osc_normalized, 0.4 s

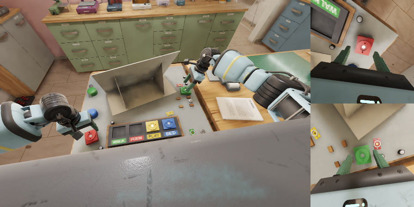R 587 -285 76, 4 34 -94, 99 -12 0, 63. L 365 265 79, 1 -1 -100, -29 96 -1, 69. Base. Head -9 54. Camera 105 -12 598, 58 -9 -81, -16 -99 0

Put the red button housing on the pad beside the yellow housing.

[0.000, 0.000, 0.000, 0.000, 0.000, 0.000, -0.14, -0.021, 0.018, -0.193, 0.000, 0.000, 0.000, -0.25, 0.000, 0.000, 0.000, 0.000, 0.000]
